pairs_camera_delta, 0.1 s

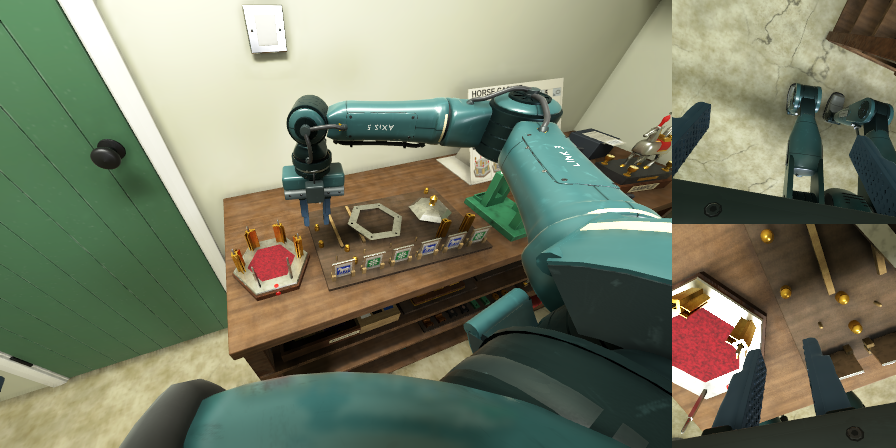R -42 -12 527, 0 73 69, 99 -9 10, 31. L -364 164 193, -1 72 69, 87 -33 36, 110. Base. Head -29 43. Camera 485, 0 -73 -69

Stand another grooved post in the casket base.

R: position x=+56 y=-9 z=+7 rotation rx=+0.0 ry=+10.4 rz=+9.8 | L: position x=+0 y=+0 z=+0 | base forward=+0 left=+0 turn_left=+0.0
